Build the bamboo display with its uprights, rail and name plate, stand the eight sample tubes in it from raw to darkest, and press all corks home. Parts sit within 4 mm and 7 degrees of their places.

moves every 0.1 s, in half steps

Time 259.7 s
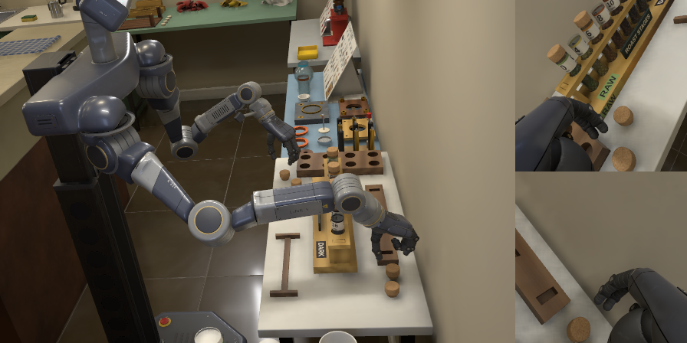C530 R558710505500600500596500527050t515514624i524579625m507579625r490540566l478539560e457665488 L497709634500600500418500557051t515486624i523421626m506420625r490460566l479461560e413700661

hold
hold
hold
hold
R498516500t500505500i500495500m500495500 L498518500t500495500i500505500m500505500
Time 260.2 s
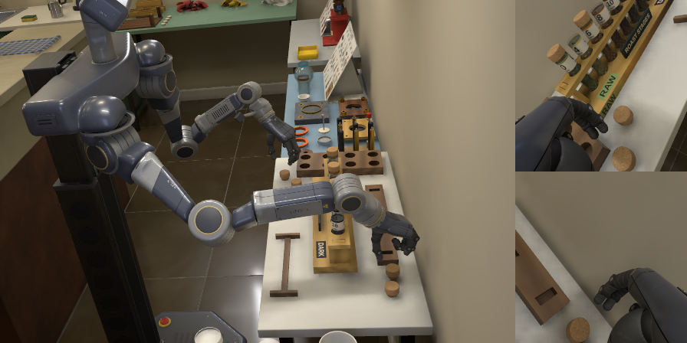C530 R558710505500600500596500526050t515514624i524579625m507579625r490540566l478539560e457665488 L497709634500600500418500557051t515486624i523421626m506420625r490460566l479461560e414699661

R498536500 L498536500
R498544502t500505500i500495500m500495500e500508508 L498544500t500495500i500506500m500505500
R498542500t500504500i500496500m500495500 L498544500500498500500t500496500i500506500m500505500
R498534500t500504500i500496500m500495500 L498536500t500496500i500506500m500505500
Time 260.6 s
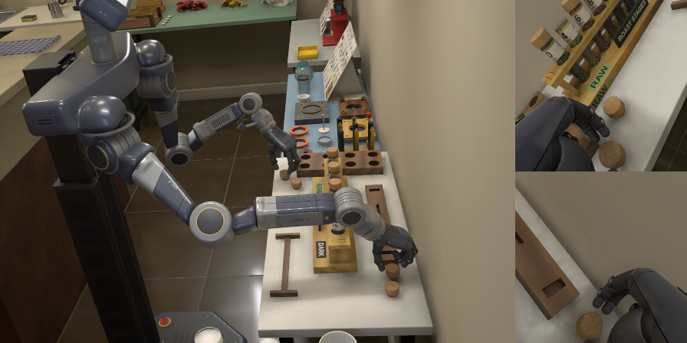C530 R558719505500600500596500527037t515520625i524573625m507572626r490540566l478539560e456667490 L497719634500600500417500556038t515480624i523428626m506427625r490460566l479461560e409702654

R498524500t500504500i500496500m500495500 L498524500t500496500i500506500m500505500
Rt500504500i500496500m500494500 L498512500t500496500i500506500m500505500
R498502502t500505500i500496500m500495500 Lt500496500i500506500m500505500
Rt500505500i500496500m500494500 Lt500495500i500506500m500505500
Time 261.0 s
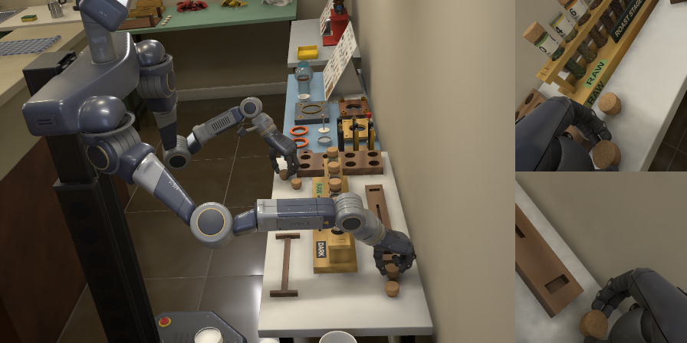C530 R558722505500600500596500526028t515524625i524568625m507567626r490540566l478539560e456668491 L497722634500600500417500556028t515477625i524435626m506433625r490460566l479461560e408703652

R496492502t500500499i500496500m500499499 L498494500t500499500i500502500m501500500
R496464502500500498500t500504499i500499500m500497499 L498466500500500498500t501492499i500504499m500502499l500500499
R494432504500498496500t501511497i499497499m499495498r500500498l501500498 L500432498498500496500t501485496i499507497m500505497r500500497l500500497
R488408514502498494500t502519496i499495498m499492497r500500497 L508410490496500494500t502481495i499509497m500508497e543472567
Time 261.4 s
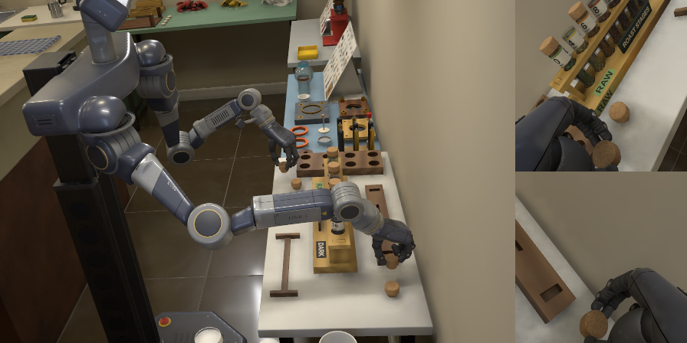C530 R558712506502600500596498527026t515525624i524567625m506566625r490540565l479539559e455667489 L498712634502600499417502556026t515476624i524436626m506434625r490460564l479461558e411702656

R480400524502498492500t502519495i499493498m499491497l501500497 L516402480496500494500r500500497l501500497e559462573
R471402537502498492500t501517496i499492498r500500497 L527404468494500494500t502482495i498511497m500509497r500500497l501499497e573456561
R463410551504496492500i498491498r500500497l501500498 L539412457494500492500e583454548
R457424563504496494500l500500498 L549422447494500492500r500500497l500500498
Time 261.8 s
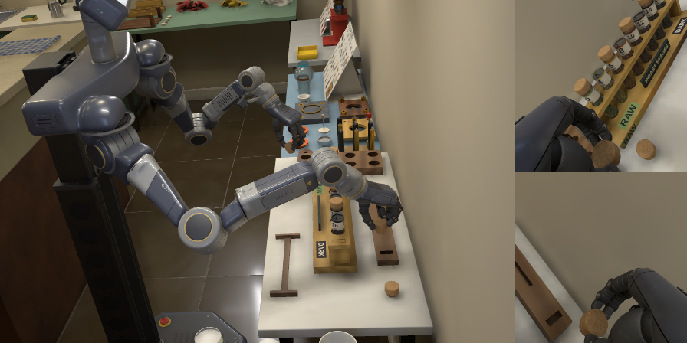C530 R551691516509600502595491529025t515526624i524567625m505565625r490540562l479539556e452666483 L506691626507600496418508556025t515475624i524436626m507434625r491460561l479460555e426692670

R451434571502498494500r500500497l500500498e492500490 L555432441494500492500r500500497l500500498
R447444577502498492500e494502494 L559442435494500492500
R442452581504496492500r500500497l500501498e496506502 L561452431494500492500
R440460585504496494500e502508510 L565462429494500492500r499499498l500499498
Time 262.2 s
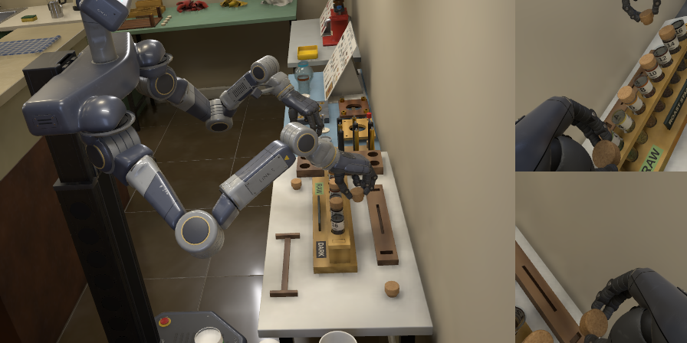C530 R540679533515599505594484531025t515526624i524567625m505565625r491540559l479540554e450667482 L520679611512599491418515556025t515475624i524436626m507434625r491460558l479460553e446682671

R440472587502496494500e504512514 L565474429494500492500
R447502579502496492500t500516496r499501498l500501498e496524516 L559502437496500492500
R457530563502498494500 L549530449496500492500
R471544537502498496500 L529546471496498494500t503482495r500498499l500499499
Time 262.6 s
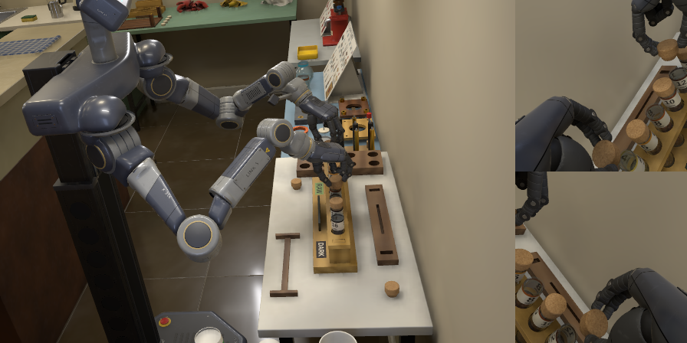C530 R530681549520598506592479532025t515526624i523567625m505565625r490541557l478541552e449672485 L532681598516598488419520556025t515475624i524436626m507434625r490459557l479459551e456678664

R486544516502498496500r500502499l500501499 L508546490498498494500
R494526504 L500530500
L498510502
hold
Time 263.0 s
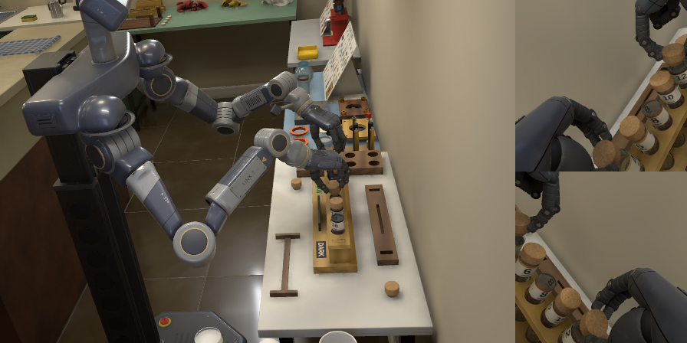C530 R529686550521597507592477533025t515526624i523567625m505565625r490543556l478542551e445677486 L533686597519597488419522555025t516475624i524436626m507434625r490457556l478459551e453682663

hold
hold
hold
R498504498506500498500 L498502500490504502500
R498508496510498496500 L500506500482506502500
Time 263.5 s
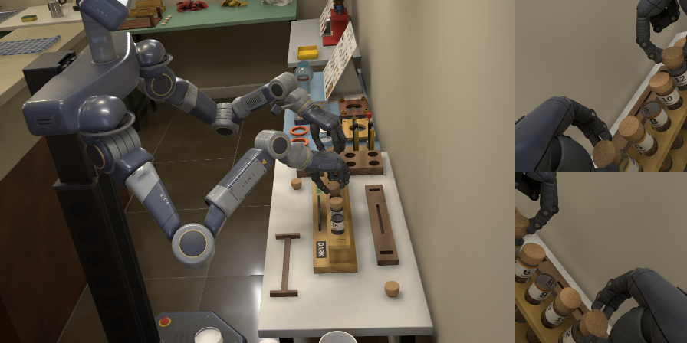C530 R529687550522597509592477532025t515526624i523567625m505565625r490543556l478542551e444677486 L533687597518597485420523555025t516475624i524436626m507434625r490457556l478459551e452683663

R498506498508498496500 L500506500486504502500
R496504498 L496504502
R494504500 L494504502
R494502500 L494504502502500500500
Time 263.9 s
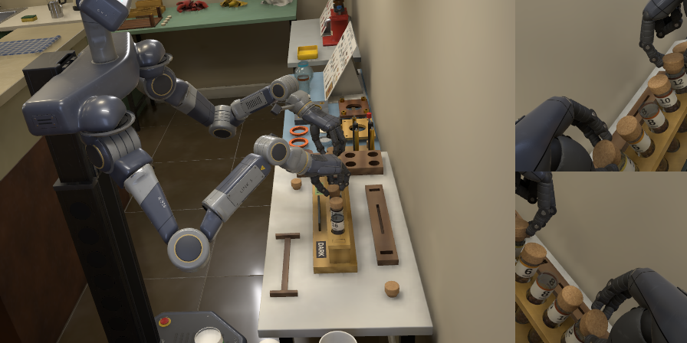C530 R529688550523596512591474532025t515526624i523567625m505565625r490543556l478542551e442680486 L533688597517596479421526555025t516475624i524436626m507434625r490457556l478459551e450685663

R498502500498500506500 L498504500506500506500
R502504500494500514500 L502504496508500512500
R506506502494500520500 L504504494512500516500
R508506502494500522500 L506506496514500518500
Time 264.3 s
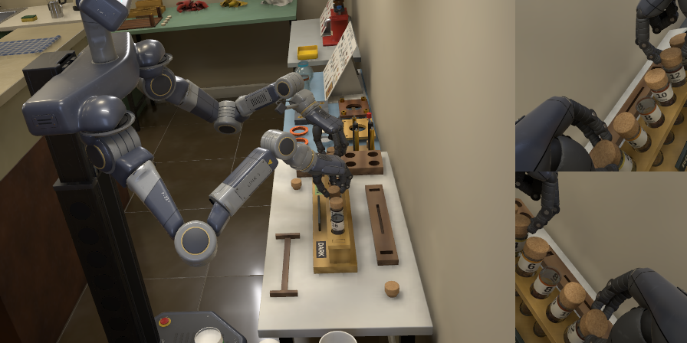C530 R529690550512599509593486533025t515526624i523567625m505565625r490543556l478542551e446676487 L533689597507599486419514557025t516475624i524436626m507434625r490457556l478459551e455681662

R508504504494500520500 L506506494512500516500
R506502504494500516500t499516495m501492497 L504504494510500514500
R502502502496500508500
R498500500 L500500500502500502500
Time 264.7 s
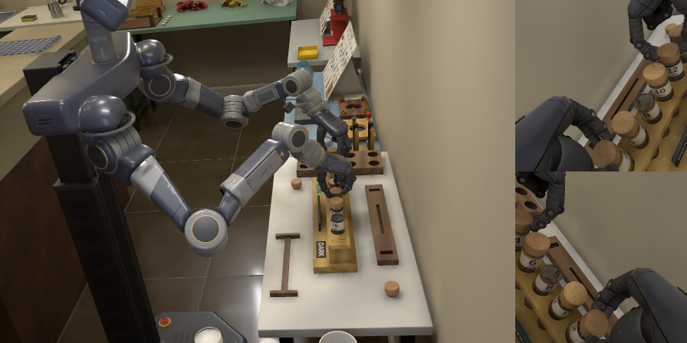C530 R531691550502600505594496533025t513526624i524567625m506565625r490543556l478542551e452671488 L534691596499600491418504557025t516475624i524436626m507434625r490457556l478459551e461676660

L498500500
hold
Rt502516496
hold
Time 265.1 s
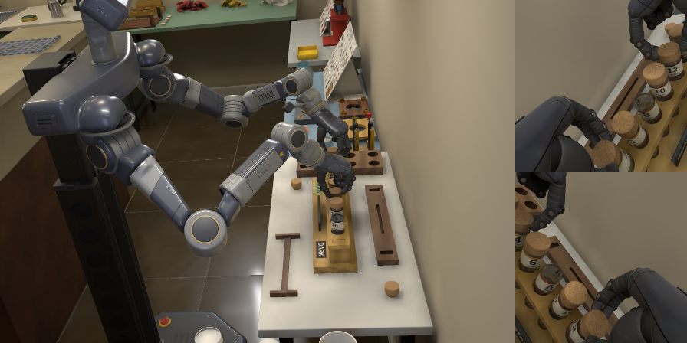C530 R530691550502600505594496533025t513526624i524567625m506565625r490543556l478542551e452671488 L534691596499600492418504557025t516475624i524436626m507434625r490457556l478459551e461675660

hold
hold
hold
R498498500t501508499i499496499m500496499 Lt500491498i499505499m500504499
R498496500t499500500i500499500m500499500 Lt499500500i500501500m500501500
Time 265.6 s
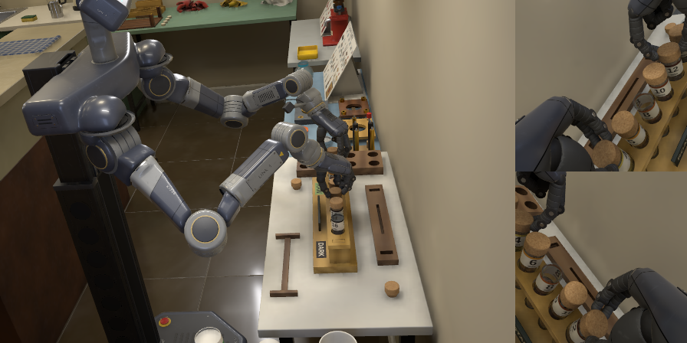C530 R530691550503600505594496533025t514525624i524567625m506565625r490543556l478542551e452671488 L534691596499600492418504557026t516476624i524436626m507434625r490457556l478459551e461675660

Rt500499500i500502500m500502500 L498498500t500501500i500499500m500498500
Rt500498500i500503500m500503500 Lt500502500i500497500m500497500
R498498500t500497500i500504500m500504500 Lt500503500i500496500m500496500
R498492500t501492500i500508500m500510500r500499502l500499501e506488496 L498494500t500507500i500488499m500492500r500501502l500501501
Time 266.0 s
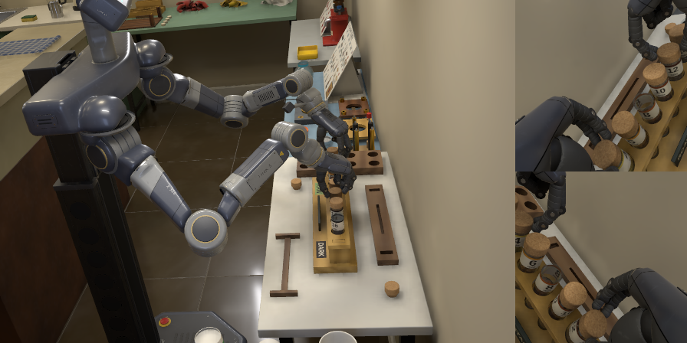C530 R530690550502600505594496533033t513522624i524570625m506569626r490543556l478542551e452671488 L534690596498600492418503557033t515479624i524432626m507430625r490457556l478459551e461675660

R498468500t501492500i500509500m500511500r500497503l501497503 L498478500t500510500i500487499m500490500r500503503l501502505
R500442496500502500500r500498506l500499504 L494464502t500506500r500502506l500501504
R504432482t501497500i500504500r500499504l500499503 L486466510r500501504l500501503
R513436462498502502500r500500503l501499505 L476476520i500499500r500500503l500501504e494494518
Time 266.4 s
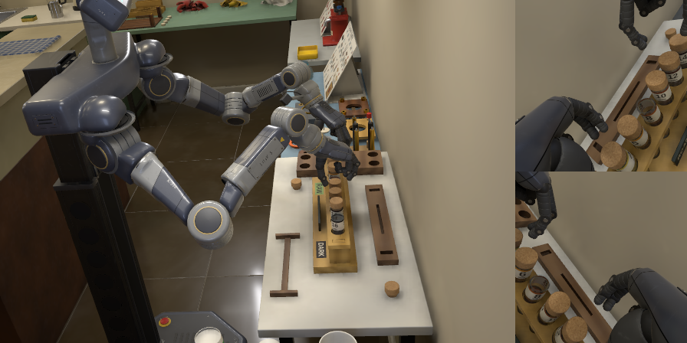C530 R532678547502600505595496532049t514515624i524579625m507579626r490540561l478540555e456665487 L533684597499600492418504557051t515486624i524420625m507421625r490460561l478460555e462673661

R521468438r500500502 L461488529r500500502l501501504e480506526
R529504423498502500500r500500502l501499504 L451500537r500500502l501500504
R532530419498502500500r500500502 L447508541500504500500r500500502
R529544421498504500500r500500502 L445514543502510500500r500500502
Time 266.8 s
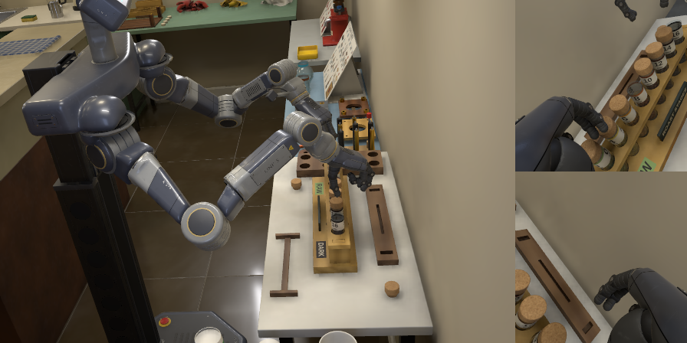C530 R538680530501600503595498531050t515514624i524579625m507579626r490540564l479539559e454663483 L522685606499600492419504559051t515486624i524420625m507421625r490460564l479461559e455677667

R527552422r500500502e480512486 L445520543504516500500r500500502
R527554424498502500500r500500502 L447526541504518500500
R529554423498502500500 L451534537504520500500r500500501
R529556425498502500500 L457544533506520500500
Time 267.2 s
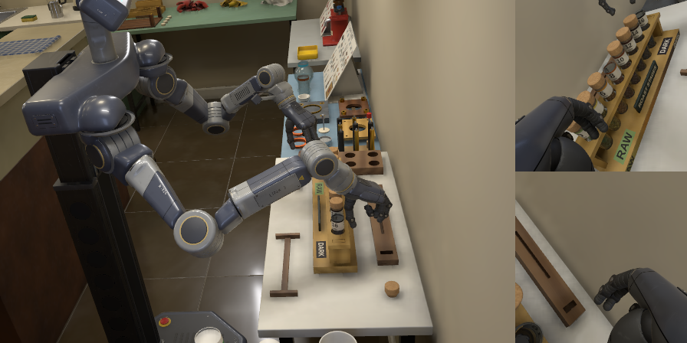C530 R545693513501600502596499529050t515514624i524579625m507579626r490540566l479539560e450666481 L511692615499600495428503570051t515486624i524420625m507421625r490460566l479461559e443684671

R527556424498504500500 L466554525506520498500e452526503
R527554424498504500500 L474558520504518498500e456524499
R527550426498502500500 L482556512504516500500
R525546434498502500500 L490550506504514500500
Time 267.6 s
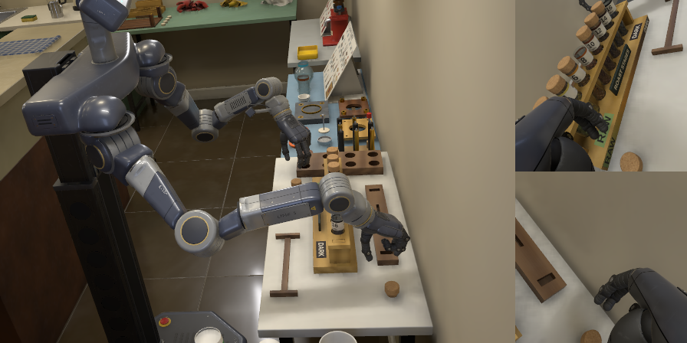C530 R551703499500600501596500528050t515514624i524579625m507579626r490540566l479539560e450666481 L507703618499600498437501578051t515486624i524420625m507421625r490460566l479461559e433690670

R519536448 L496538504502510498500
R513524464498502500500 L496528502502508498500
R504510482 L496516502
hold
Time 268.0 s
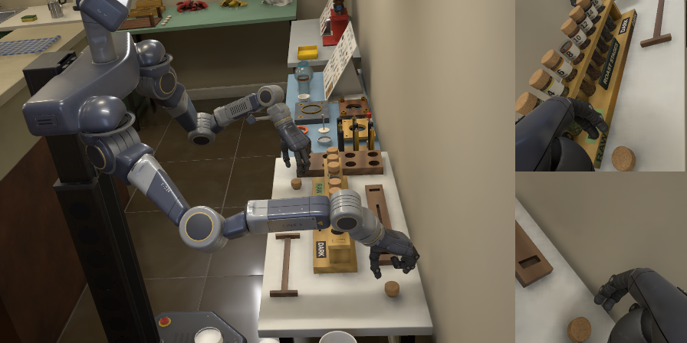C530 R554710490499600500596501526050t515514624i524579625m507579626r490540566l479539560e453665483 L506710619500600500442500582051t515486624i524420625m507421625r490460566l479461559e430692669

R498498502
hold
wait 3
R496498502
hold
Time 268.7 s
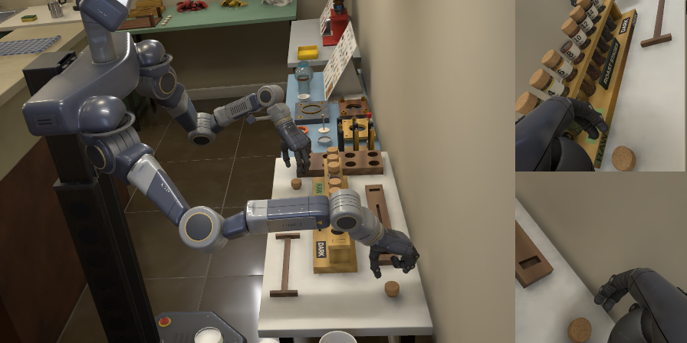C530 R554710490499600500596501526050t515514624i524579625m507579626r490540566l479539560e453665483 L506710619500600500442500582051t515486624i524420625m507421625r490460566l479461559e430692669

R498498502
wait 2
R498516500t500505500i500495500m500494500 L498516500t500495500i500505500m500505500
R498534500500500498500 L498536500
R498542500t500505500i500495500m500494500 L496544500t500495500i500505500m500505500
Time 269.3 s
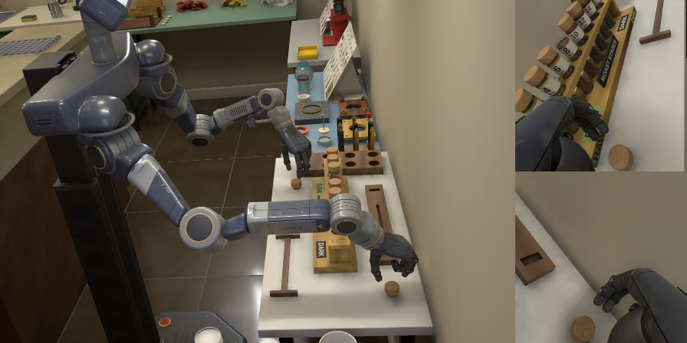C530 R554714490500600500596500526043t515517624i524576625m506575626r490540566l479539560e453666484 L506713619500600500442500582044t515483624i524424625m507425625r490460566l479461559e428694667

R498542500t500504500i500495500m500494500 L496544502t500496500i500505500m500505500
R498534500t500504500i500495500m500494500 L498534500500500500500t500496500i500504500m500505500
R498524500t500504500i500495500m500494500 L498524500t500496500i500504500m500505500
R498510502t500504500i500495500m500494500 L498512500t500496500i500504500m500505500
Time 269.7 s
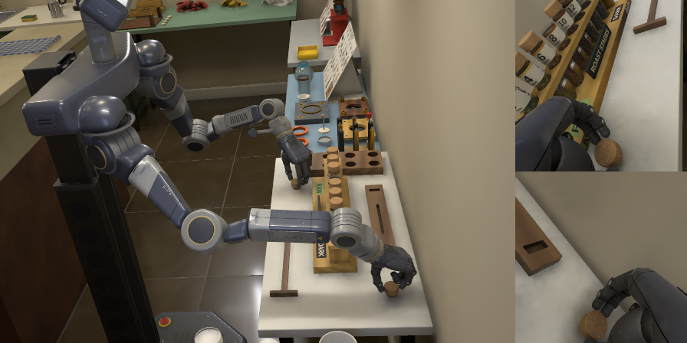C530 R555721490500600500596500526032t515522624i524570625m506568626r490540566l479539560e453669486 L506721619500600500442500582034t515479625i524429625m507430625r490460566l479461559e425696664

Rt500504500i500495500m500494500 Lt500496500i500504500m500505500
R498498500t500499500i500495500m500499499 Lt500495500i500504500m500505500
R498494500i500494500m500500499e502492496 L498494500t499500500i500504500m500499500
R496466502500498498500t500506499i500498500m500496499e496488486 L498466500i500504500
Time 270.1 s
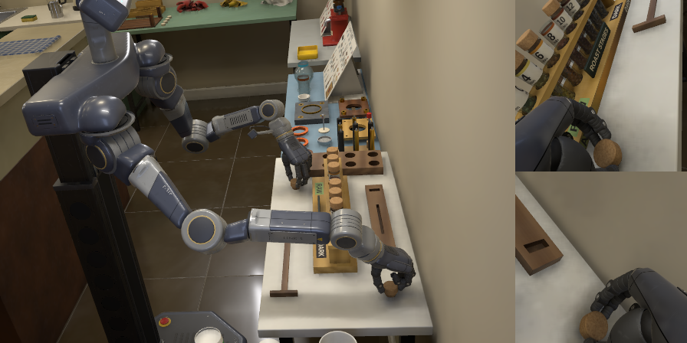C530 R555722490500600500596500526029t515521625i524565626m507566625r490540566l479539560e453668486 L506721619500600500442500582029t515477625i524433625m507433626r490460566l479461559e425696664

R494432506500498494500t501515497i499497498m500493498r500500497l500501498 L500432496t500496499i499500500m500502499
R484412514502498494500t501514497l501500497 L506410486t501489498i499502500m500506499r500500499l500500499e555460533
R476404526504498492500t501513497i499496498r500500497 L512402476t502484497i499504499m499508498r500500497l500500497
R469404537502498492500t501514497i499494499m499492497r500500497l501500497 L521404464498496500500i499506498
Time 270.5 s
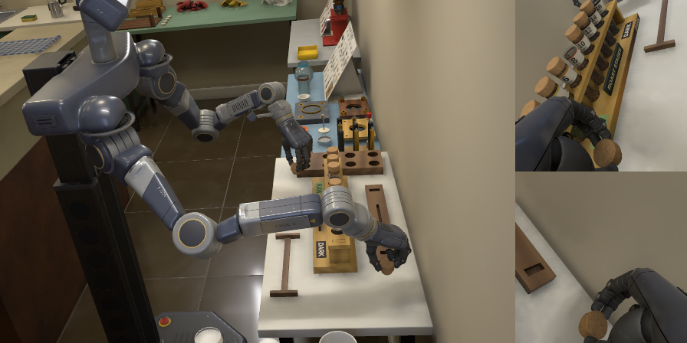C530 R552704493505600501596494528026t515524624i524566625m507565626r490540563l479539557e448667480 L508704616500600500442500582027t515475624i524433626m507433626r490460565l479461558e435689670

R463412545502496492500t501515497i499493499m499491497r500500497 L527412450496492498500i499507498m499508497r500500497l501500497
R457420553504496492500t501517496i499492498m499490496r500500497l500500498e482500482 L533422439494486494500r500500497l501499498
R451426561504498492500r500500497l500500498e482500484 L535432429492482490500t501485496i499507498m500509497l501499498
R447430567504498492500t501518495l500500498 L539442423490480490500t501483496i499508498r500500497l500500498
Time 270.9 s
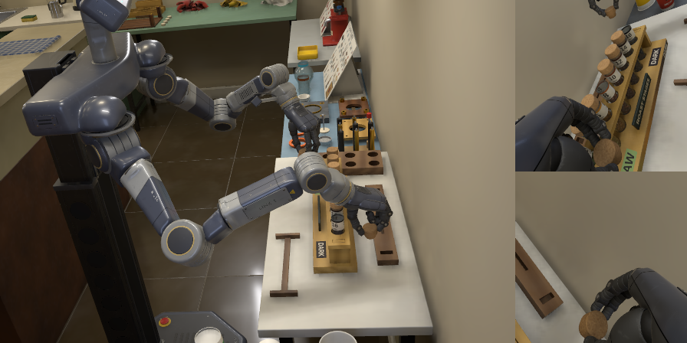C530 R543686505512599503595487530025t515524624i524565625m506564625r490540560l479539554e443668476 L515686602504600496435505575026t515475625i524434625m506434625r490460561l479460555e451680668

R445438571504496494500r500501497l500501498 L544450419490480490500t501482495i499509498m500510497l500500498
R443452573502496494500 L546460415490480490500r500499497l500500498
R445470573502496492500 L546474415490482490500l500499498e547476453
R455510561502498494500i499492498r499501499l500501499 L539504425492482490500l500499498e527492456
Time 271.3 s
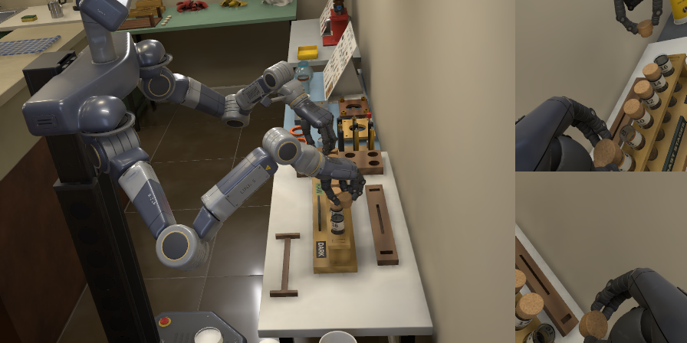C530 R532675521518598506593481532025t515524624i524565625m506564625r491541557l479540552e441671476 L526677583512599490425515564026t515475625i524434626m506434626r490459558l479460553e463674658

R465544543502498494500 L531530439492484492500r499499498e507512462
R480552526 L517546464494488494500e490526476
R492544510502498498500r500501499l500501499 L504546488496492494500e480530492
R496526504 L500530500m500510496r500498499l500499499
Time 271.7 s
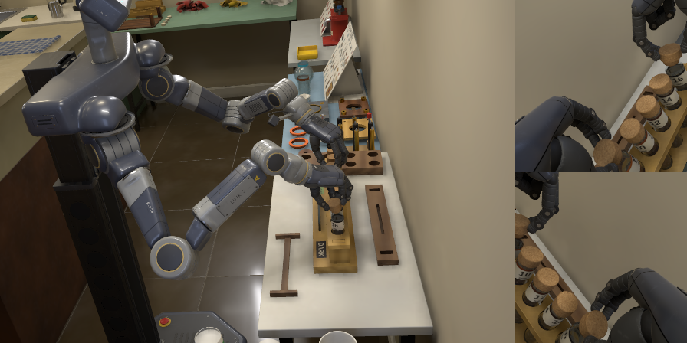C530 R527685527521597507592478532025t515524624i524565625m506564625r490541557l478541551e434679479 L531685574517598488420521556026t515475625i524434626m506434626r490459556l478459551e463678653

R498508502
hold
hold
R500502500500500496500 L500502502496498496500
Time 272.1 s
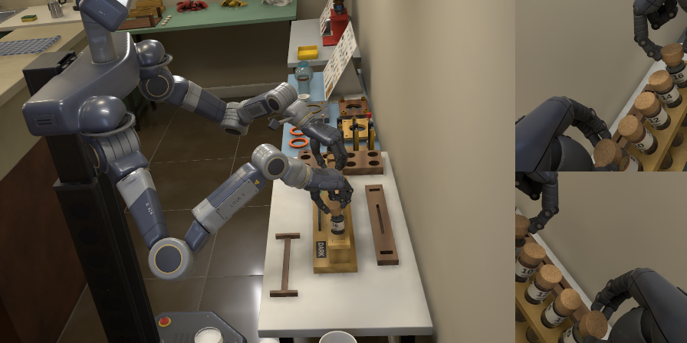C530 R527686527521597507592477532025t515524624i524565625m506564625r490542556l478542551e434680479 L531687574518598487420522556026t515475625i524434626m506434626r490457556l478458551e462679653

R502506498500500494500 L502506502492498492500
R500506500500500496500 L498506502494500494500
R496504500500500498500 L498504502
R494502500t500517496r500501500 L496504502
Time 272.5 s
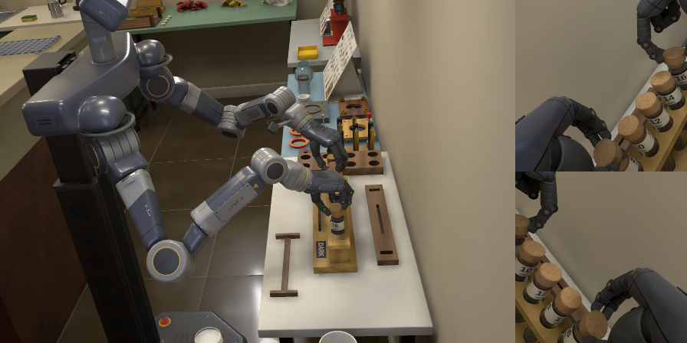C530 R528688527524597508591475532025t515524624i524565625m506564625r490542556l478542551e432682480 L532688574522596484421527554026t515475625i524434626m506434626r490457556l478458551e459682653

R494502498 L494504504
R498504500498500506500 L498504502504500506500
R502506502496500514500 L502504498508500512500
R506506504494500520500 L506504496512500516500
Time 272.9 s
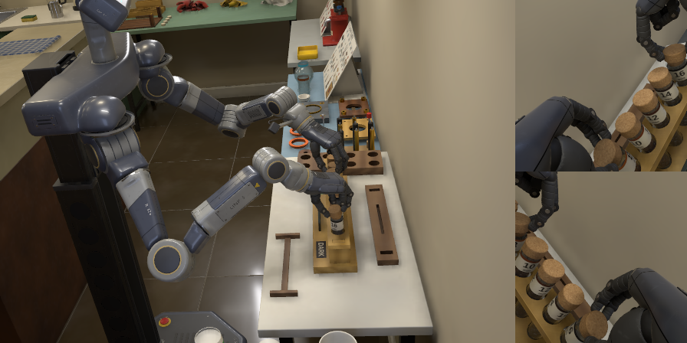C530 R527689526519598506592480533025t515524624i524565625m506564625r490543556l478542551e434680480 L531689574517598487419522555026t515475625i524434626m506434626r490457556l478458551e461680653

R508506504492500522500 L506506494514500518500
R508504504492500520500 L506504496512500518500
R506504504494500516500 L504504496510500514500
L500502498506500508500
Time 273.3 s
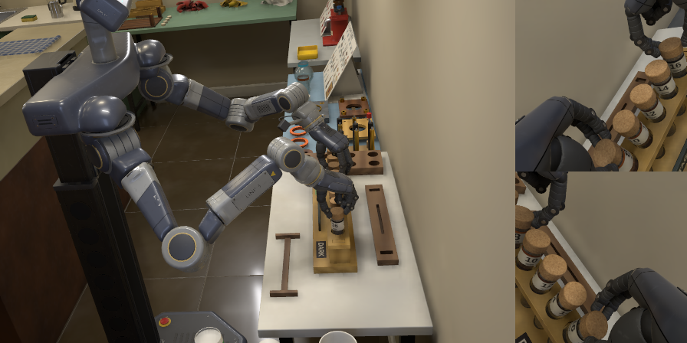C530 R529691527504600501594496534025t515524624i524565625m506564625r490543556l478542551e442674480 L533691573504600496418506556026t515475625i524434626m506434626r490457556l478458551e468673649

R498498502498500502500
Lt500482495
R498500502500500500500
hold
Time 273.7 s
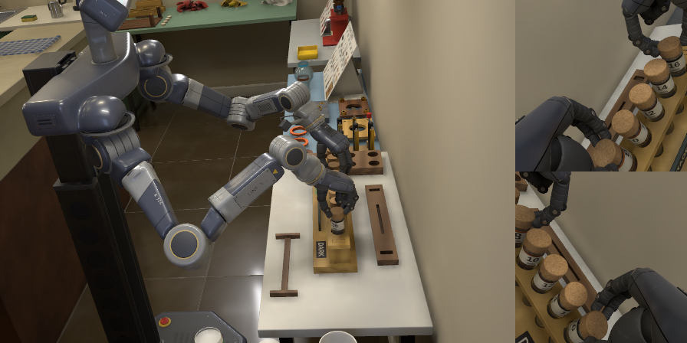C530 R529691527503600500594497534025t515524624i524565625m506564625r490543556l478542551e443673480 L533691573503600496418505556026t515475625i524434625m506434626r490457556l478458551e468673648

hold
R498498500t500509498i499496499m500495498 L498498502t500491498i500504499m500505498
R498496500t501500500i500500501m500499500 Lt501500500i500499500m500501500
Rt500498500i500502500m500502500 Lt500501500i500498500m500498500
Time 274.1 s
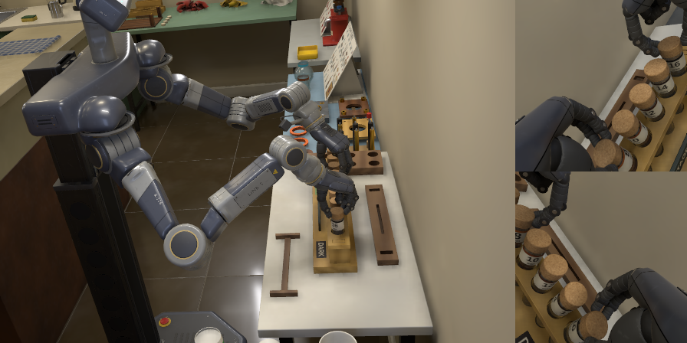C530 R529690527503600500594497534027t515523624i524566626m506564625r490543556l478542551e443673480 L533691573503600496418504556027t515476625i524434626m506434626r490457556l478458551e468673648

Rt500498500i500503500m500503500 L498498500t500502500i500497500m500497500
Rt500497500i500504500m500504500 L498496500t500503500i500496500m500496500
R498494502t500495500i500507500m500508500r500499502l500499501 L498494500t500506500i500493500m500493500r500501502l500501501
R498484502t500497500r500497503l501497503 L498486502t500504500r500503503l501503503
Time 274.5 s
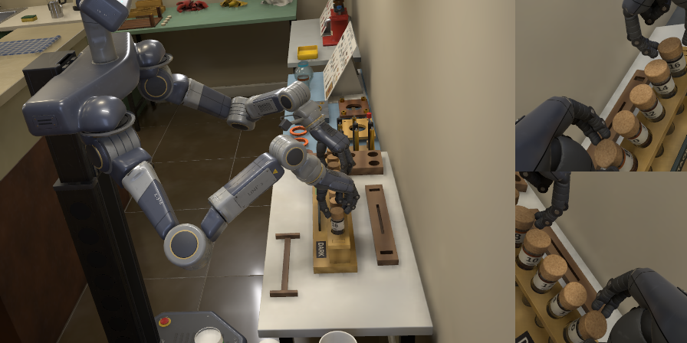C530 R529690527503600500594497534035t515520624i524570626m506569626r490543556l478542551e443673480 L533690573503600496418505556035t515479625i524429626m506429626r490457556l478458551e468672648

R498476502t500499500r500498506l501498505e510482494 L498476502t500502500i500497500r500502506l500501504
R498474502t500501500r500499504 L498474500r500501504l500501503
R498478500r500500503l500500502 L496478500r500500503l501501505
R498486500r500500502l500500503 L498486502t500499500r500500502l501501504
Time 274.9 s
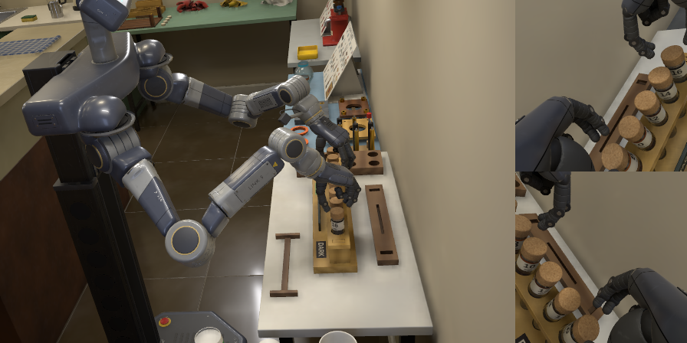C530 R529685527503600500594497534040t515519624i524574626m506574626r490540562l479539556e445670479 L533685573503600496418505556041t515481625i524426626m506425626r490459561l478460555e470670648

Rr500500502 Lr500500502l501501504
Rr500500502l500500503 L498498500r500500502
Rr500500502 Lr500500502
Rt500505500i500495500m500495500r500500502 Lt500495500i500505500m500505500r500500503
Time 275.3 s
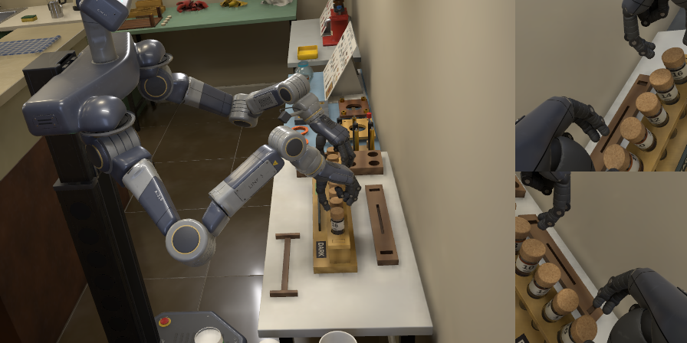C530 R529685527503600500594497534040t515519624i524574626m506574626r490540564l478539559e445669479 L533685573503600496418505556040t515481625i524426626m506425626r490460564l479461559e470670648

Ri500494500r500500502 L498494502500498500500t500494500i500506500m500506500
R498500502500500502500t500505500i500494500m500495500 L498490502502496502500i500506500m500506500
Rt500505500i500494500m500495500 L496490500502494502500t500495500i500506500m500506500
Rt500504500i500494500m500495500 L496492500t500495500i500506500m500506500
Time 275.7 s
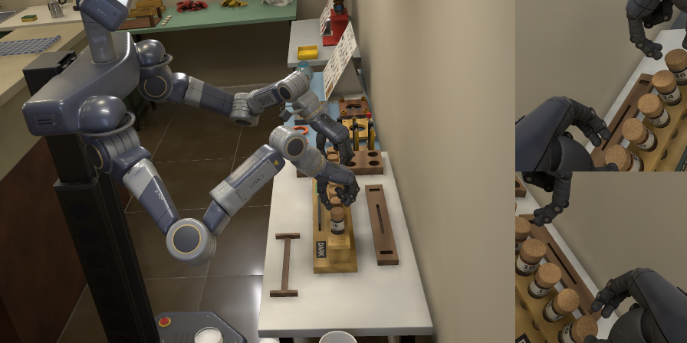C530 R529685527502600500594498534026t515526624i524566626m506567626r490540566l478539559e445669479 L533683573502600497416503554025t515474625i524434626m506433626r490460566l479461559e471669647

Rt500504500i500494500m500495500 L498494500502498500500t500495500i500506500m500506500
R496498500500498502500t500505500i500494500m500494500 L498498502502498500500t500495500i500506500m500506500
Rt500505500i500494500m501495500 L498502502500496502500t500495500i500506500m500506500
R498500502t500505500i500494500m501494500 L498504502500496502500t500495500i500506500m500506500
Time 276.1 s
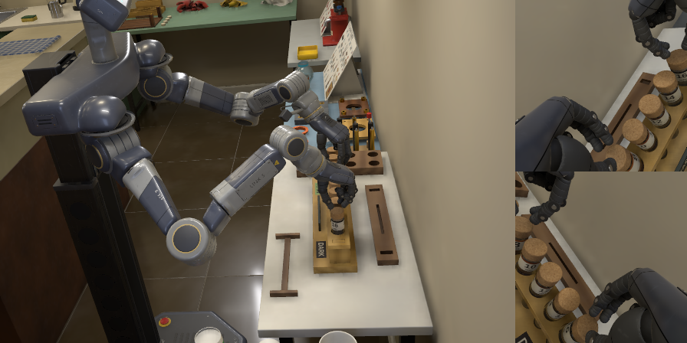C530 R529685527501600500594499534014t515531625i524559626m506561626r490540566l478539559e446669479 L533683573501600498415502552012t516468625i524441626m506441626r490460566l479461559e471668646

Rt500505500i500493500m500494500 L498506500502496500500t499495500i500506500m500506500
R498500502500500502500t500505500i500493500m500494500 L498508500502496500500t499494499i500507499m500506499
Rt500505500m500494500 L498506502502496502500t500494499i500506499m500506499
Rt500505500i500496499m500494500 L498506502502496502500t500495500
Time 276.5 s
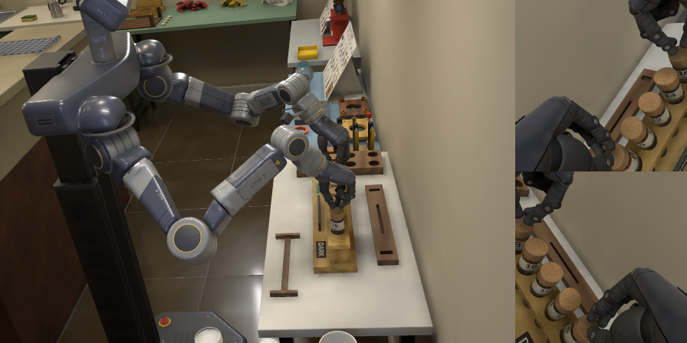C530 R529685527500600500594500535001t515537625i524552626m507553626r490540566l478539559e446669479 L533685573500600500413500549000t515461624i524449625m506448625r490460566l479461559e471668646

R498500500500498500500t500505500 Lt500496500
Rt499505500 Lt500496500m500501500
Rt500503499i499499500m500498499 Lt500497499i499502500m500502499
Rt500508497i499496499m500497498r500500499l501500499 Lt501492497i498505499m499505498r500500498l500499499
